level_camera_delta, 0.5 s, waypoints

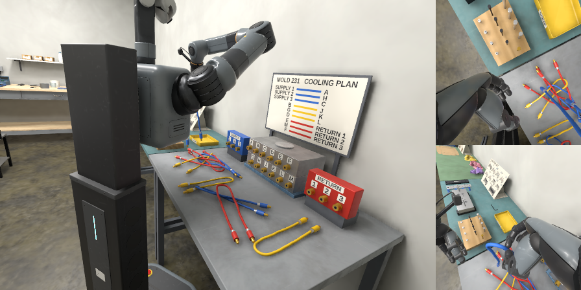R -149 80 1161, -39 92 -6, 41 23 88, 0, tips 17 35 108, 24 53 109, 6 45 63, -14 42 57. L -287 222 1178, 55 50 -67, 31 -87 -39, 48, tips 17 -15 123, 26 -79 124, 6 -79 124, -15 -79 121. Base. Camera 1279, 2 30 95, 100 -8 0

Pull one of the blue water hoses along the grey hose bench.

R451517514493442498501t503521488i498481485m500499500r500500500 L500500500500500500501t499500500i500500500m500501500r500500500 B500500500
